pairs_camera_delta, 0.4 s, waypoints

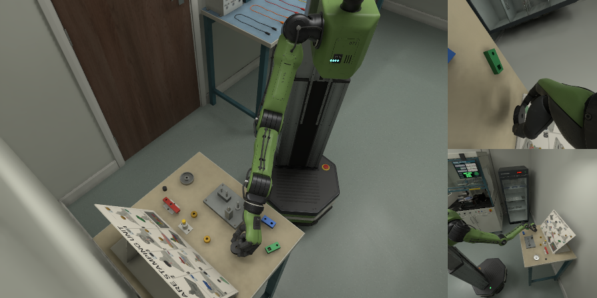R 45 323 1050, -60 66 44, 38 72 -58, 21, tips 15 21 124, 16 71 125, 6 45 64, -10 42 57. Camera 1075, -2 -61 -79

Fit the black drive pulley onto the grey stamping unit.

position x=-2 y=-98 z=-12 rotation rx=+0.4 ry=-0.3 rz=-0.3 grip=-16 thumb thumb_x=+1 thumb_y=+14 thumb_z=-3 index index_x=+2 index_y=-14 index_z=-4 middle middle_x=+0 middle_y=+0 middle_z=+0 ring ring_x=+0 ring_y=+1 ring_z=-1
